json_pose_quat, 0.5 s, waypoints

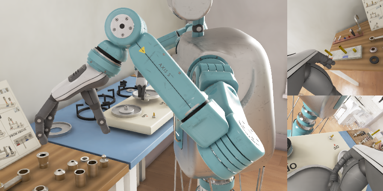R 266 -431 76, -1 -3 -100, 13 99 -3, 0, tips 18 37 106, 19 52 108, 7 45 63. L 389 488 341, 0 0 -100, -97 -25 0, 96, tips 15 12 123, 21 -106 124, 4 -106 125. Base. Camera 250 1107 628, 1 -95 -33, -100 0 -2
{"right": {"position": [0.266, -0.431, 0.076], "rotation": [0.003, -0.067, -0.998, 0.014], "gripper": 0.000, "thumb": [0.018, 0.037, 0.106], "index": [0.019, 0.052, 0.108], "middle": [0.007, 0.045, 0.063]}, "left": {"position": [0.389, 0.488, 0.341], "rotation": [0.001, 0.790, -0.613, 0.001], "gripper": 0.096, "thumb": [0.015, 0.012, 0.123], "index": [0.021, -0.106, 0.124], "middle": [0.004, -0.106, 0.125]}, "base": [0.000, 0.000, 0.000]}

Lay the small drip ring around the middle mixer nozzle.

{"right": {"position": [0.270, -0.435, 0.068], "rotation": [-0.005, -0.066, -0.997, 0.033], "thumb": [0.019, 0.048, 0.100], "index": [0.022, 0.041, 0.101]}, "left": {"position": [0.389, 0.488, 0.342], "rotation": [0.002, 0.790, -0.613, -0.006]}, "base": [0.000, -0.001, -0.001]}
